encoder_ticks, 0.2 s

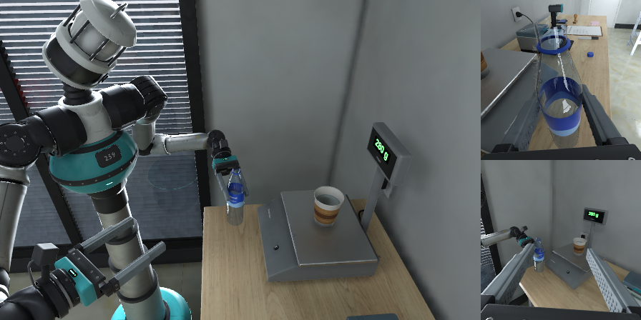R joints 37 38 -7 91 -53 88 -54, 406 -119 428, -5 100 -7, 100 4 -5, 80. L joints -35 6 47 126 -92 69 -62, 276 286 180, 82 -43 -39, -44 -90 5, 54. Torso joints 442. Camera 812 -308 891, -54 61 -58, 75 66 0
2463,2485,1970,3086,1441,3052,1435,80,1651,2111,2578,3485,998,2829,1339,54,442

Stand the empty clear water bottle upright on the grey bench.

2464,2485,1970,3085,1440,3052,1435,80,1642,2087,2558,3430,998,2819,1229,49,442
